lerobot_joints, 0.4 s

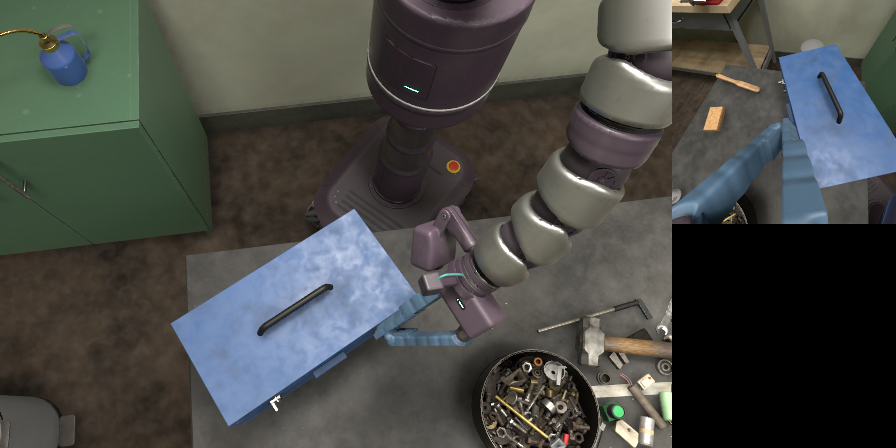R joints -35 17 -17 25 -48 10 -51, 579 274 280, 62 -27 -74, -39 -92 1, 0. Torso joints 334. Camera 729 275 1134, -27 -20 -94, -61 79 1
{"j1.pos": -34.6, "j2.pos": 17.2, "j3.pos": -16.6, "j4.pos": 24.7, "j5.pos": -48.4, "j6.pos": 10.1, "j7.pos": -51.2, "grip.pos": 0, "t1.pos": 334.4}

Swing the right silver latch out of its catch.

{"j1.pos": -32.2, "j2.pos": 22.3, "j3.pos": -19.5, "j4.pos": 21.9, "j5.pos": -61.0, "j6.pos": 13.2, "j7.pos": -71.1, "grip.pos": 0, "t1.pos": 334.4}
